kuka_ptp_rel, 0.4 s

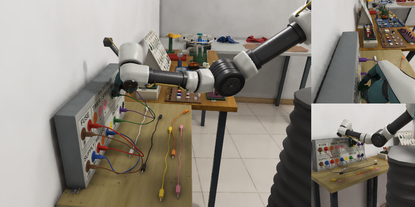R joints 43 21 57 -26 -95 136, 537 -559 177, 47 -35 -81, -75 -64 -16, 0, tips 6 41 122, 16 58 127, 7 45 63, -10 43 56, -22 42 51. Torso joints 396. Base. Camera 753 303 532, -37 -83 -42, -91 41 0

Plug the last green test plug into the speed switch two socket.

PTP_REL {A1 -4.34, A2 0.80, A3 7.38, A4 1.43, A5 -3.35, A6 -0.53}
SET_base({forward 0.2, left -0.1, turn_left 0.05})
